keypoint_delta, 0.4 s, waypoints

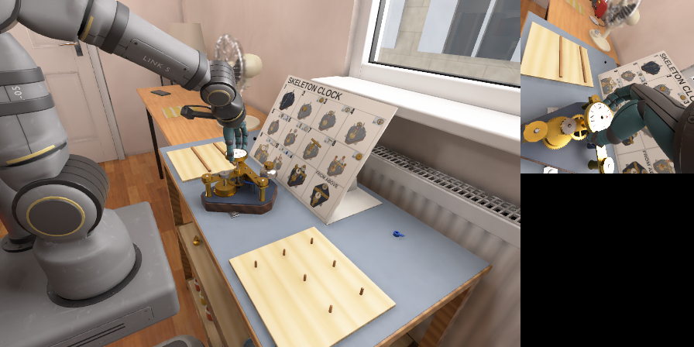R -56 291 615, 1 100 1, 28 -2 96, 54, tips 12 5 104, 20 72 105, 5 72 105. Base. Camera 428, 0 50 87, 100 -1 0

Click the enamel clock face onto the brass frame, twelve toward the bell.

R501505501505500515496501487t500505500i500498500m500498500
